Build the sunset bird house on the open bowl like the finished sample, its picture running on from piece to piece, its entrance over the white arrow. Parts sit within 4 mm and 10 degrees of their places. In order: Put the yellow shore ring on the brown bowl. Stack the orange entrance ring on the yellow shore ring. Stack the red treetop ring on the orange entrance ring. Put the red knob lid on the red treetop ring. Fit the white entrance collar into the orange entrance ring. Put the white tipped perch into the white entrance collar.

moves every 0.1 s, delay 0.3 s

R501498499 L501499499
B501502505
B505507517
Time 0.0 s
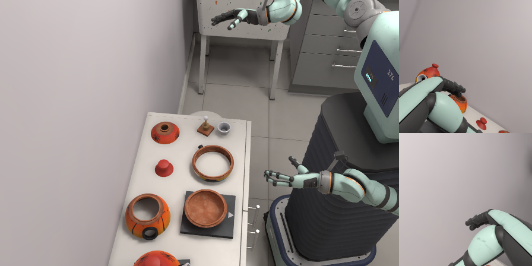C551 R518685512415513449455534583081t513490603i518589604m503590605e594681580 L556735411440526576580511559080t513510603i518411604m503411605e670751383

B510514534
B514521548
B517526559
B519528566
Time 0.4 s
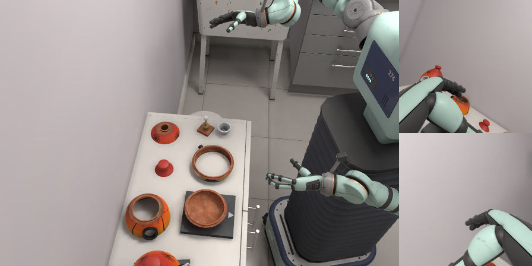C551 R516685507417512446452534581081t513490603i518589604m503590605e590681578 L558734407438526574578512562080t513510603i518411604m503411605e671751382

B520529568
B518527563
L502497503 B516524555
B512518543
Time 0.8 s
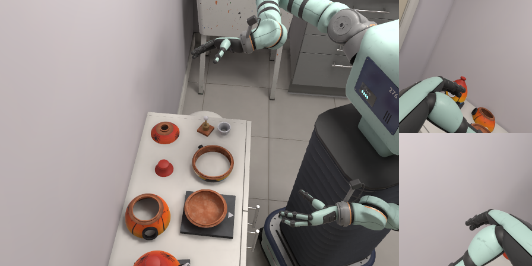C551 R502685468428513431438534571081t513490603i518589604m503590605e564681555 L562735377425526561565511575080t513510603i518411604m503411605e678751375

B508512529
hold
hold
hold
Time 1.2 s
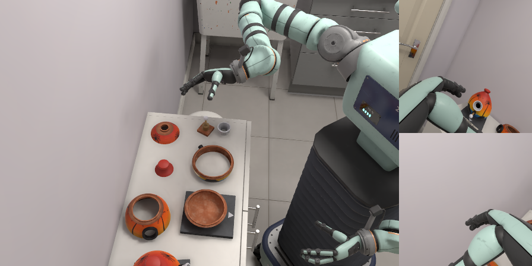C551 R497685435440513421428534561081t513490603i518589604m503590605e544681529 L570735355417526549553511584080t513510603i518411604m503411605e686751371

hold
hold
hold
hold
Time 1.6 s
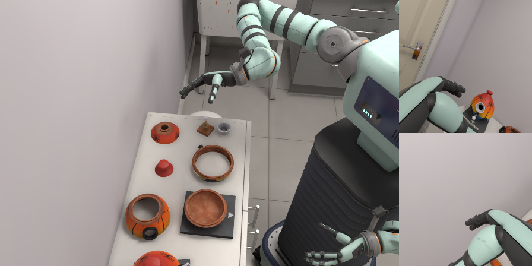C551 R497685435440512421427534560081t513490603i518589604m503590605e542681525 L571734355416526548552512585080t513510603i518411604m503411605e687751371

hold
hold
hold
R501501500 L501501500
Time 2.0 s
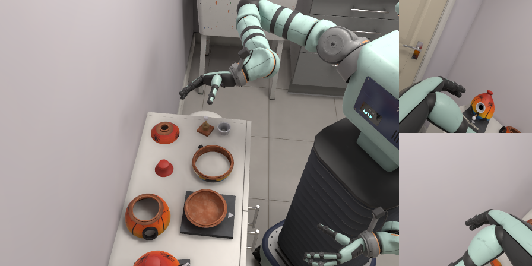C551 R497685434440513421427534560081t513490603i518589604m503590605e542681525 L570735354416526548552511585080t513510603i518411604m503411605e686751371

R501507499e499499500 L501507499e499508502
R500515499e499502501 L501515499e498517503
R500521499e498509500 L500522499e499522503
R500524499e498513500 L500525500e501520502
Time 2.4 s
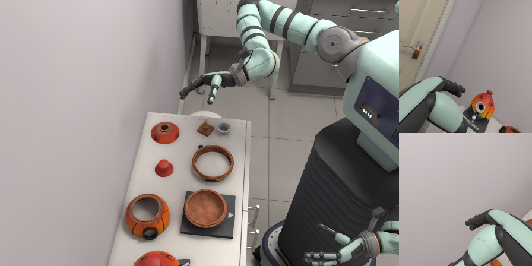C551 R497686434440513421427534560081t513490603i518589604m503590605e542681525 L570735354416526548552511585080t513510603i518411604m503411605e687751370

R501523499e497526499 L501523500e501519502
R503519496501499500500e494556495 L501519500e500520501
R503515495501499501500e495606481 L501518500e499520501
R498521501500500499500e503618474 L501519500e499520501
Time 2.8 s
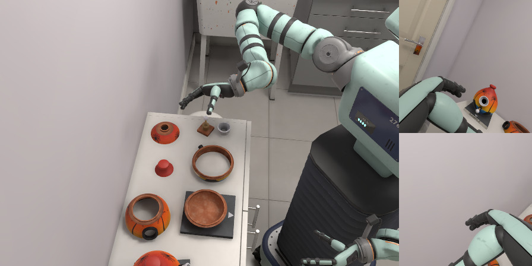C551 R496697434440513421427534560081t513490603i518589604m503590605e541685525 L570746354416526548552511585080t513510603i518411604m503411605e687759372

R494529505500502498500e506582482 L501518500e500520501
R495527501501502499500e500543490 L501516500e499520501
R498518498500501499500e494525494 L502510500e497519502
Re496511497 Le498511502
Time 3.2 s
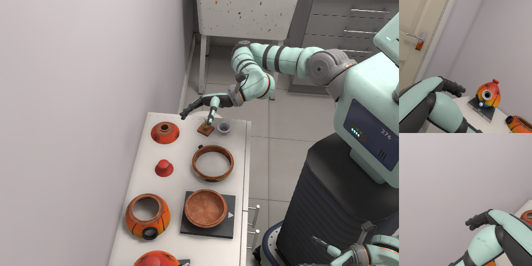C551 R496707433442515420428535560081t513490603i518589604m503590605e540722519 L570755354416526548552511585080t513510603i518411604m503411605e687768372

R502500500500500500500 L502498500
hold
hold
R501499499
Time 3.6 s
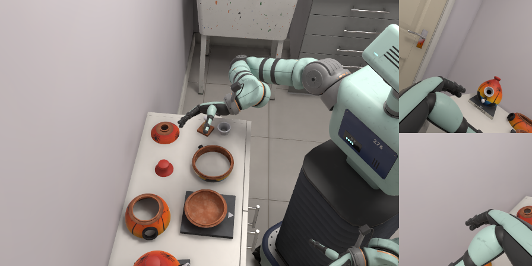C551 R494714433441516421429535561081t513490603i518589604m503590605e539735516 L570759354416526548552511585080t513510603i518411604m503411605e686775373

R501500498t500502501i500498501m500497500
R503504494496502495500t500508501i500492501m500492500
R506509490492504490500t500511501i500489501m500488500
R503512491491504487500t500512500i500488500m500488500
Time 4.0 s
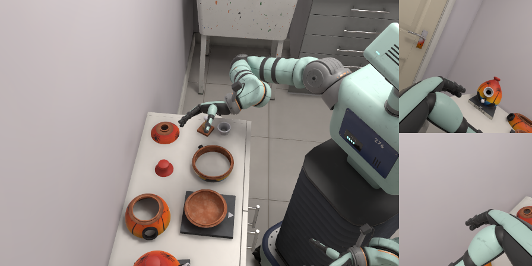C551 R495714433441516421429535561081t513490603i518589604m503590605e539734516 L571759354416526548552511585080t513510603i518411604m503411605e686775373

R499514494490505486500t500512500i500489500m500488500e499515486
R497516497489506486500t500512500i500489500m500488500e502516488
R497516498490506486500t500513500i500488500m500488500e502513490
R497515499490507486500t500513500i500489500m500488500
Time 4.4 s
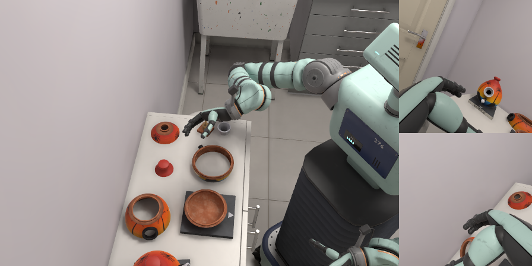C551 R495719429439516422439553559062t513502604i518576605m503577605e537738511 L570759354416526548552511585080t513510603i518411604m503411605e686775373

R497515499490507486500t500507500m500492500
R497515499491508486500t501510499i500493499m500497499
R497515500491509486500t500499500i500498500m500498500
R498515500491509487500t500501500i500499500e503509493
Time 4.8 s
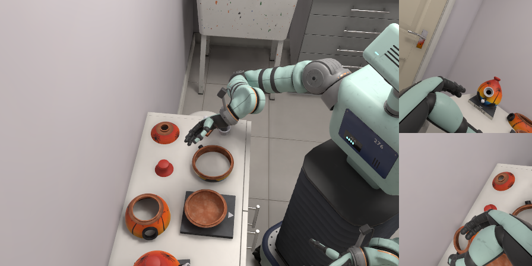C551 R493726429435516426458573554034t513516605i518563606m503563605e538744506 L570759354416526548552511585080t513510603i518411604m503411605e686775373

R499516500492509487500t501514496i500489497m500493498e503509493
R500516500492509486500t500501500i500498500m500498500e502506495
R500515501492509486500t500509498i500494499m500497499e501504496
R500514501492510487500t499494501i500505501m500501501e501503497
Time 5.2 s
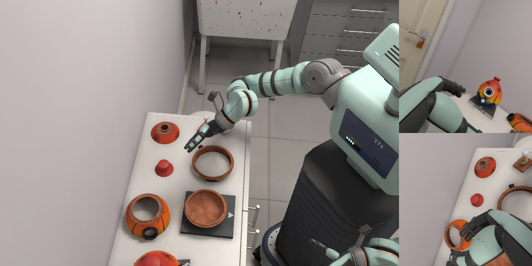C551 R492734429429520432481587546028t513519604i518559605m504560605e538747503 L570759354416526548552511585080t513510603i518411604m503411605e686775373

R500514501493511487500t499496501i500503501e501502497
R501514502493511487500m500501501e501502497
R502514502493511487500e500502498
R502514502494511486500e499501499
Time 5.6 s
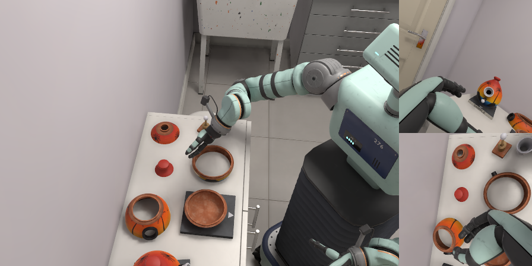C551 R491741429424527440505593535018t513525603i518555605m504557605e539749501 L570759354416526548552511585080t513510603i518411604m503411605e686775373

R502513502494511487500
R502513502494512487500
R503513502495512487500
R504512502495512487500
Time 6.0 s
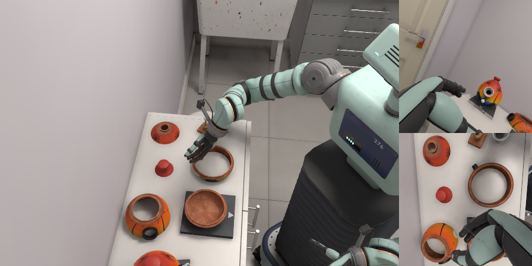C551 R491748430421537450529593522024t512521604i518557606m503558605e539750501 L570759354416526548552511585080t513510603i518411604m503411605e686775373

R504512502496513487500
R504511502496513487500
R504511502496513488500
R505511503496513488500e501501499
